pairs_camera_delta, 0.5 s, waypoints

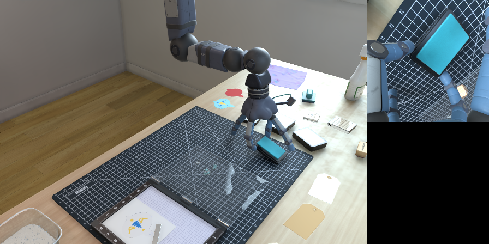R 236 57 992, 14 89 43, -67 41 -62, 61, tips 0 -38 147, 99 0 141, 0 39 146, -100 0 140. Base. Camera 634, 1 -83 -56

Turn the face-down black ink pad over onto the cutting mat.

position x=-6 y=+13 z=+17 rotation rx=+7.6 ry=-4.7 rz=+7.1 grip=-15 thumb thumb_x=+0 thumb_y=+5 thumb_z=-1 index index_x=+0 index_y=+0 index_z=+0 middle middle_x=+0 middle_y=-6 middle_z=-1 ring ring_x=+0 ring_y=+0 ring_z=+0
